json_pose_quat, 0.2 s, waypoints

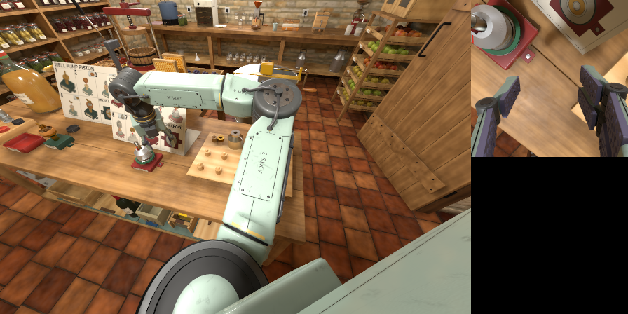R 748 70 139, 21 1 -98, 9 -100 0, 66. Base. Head -22 48. Camera 229 -30 557, 62 -25 -74, -38 -93 0
{"arm": {"position": [0.748, 0.070, 0.139], "rotation": [0.002, -0.993, -0.044, -0.108], "gripper": 0.066}, "base": [0.000, 0.000, 0.000], "head": [-0.389, 0.838]}

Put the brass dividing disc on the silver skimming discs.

{"arm": {"position": [0.719, 0.021, 0.131], "rotation": [0.002, -0.990, -0.007, -0.141]}, "head": [-0.387, 0.838]}
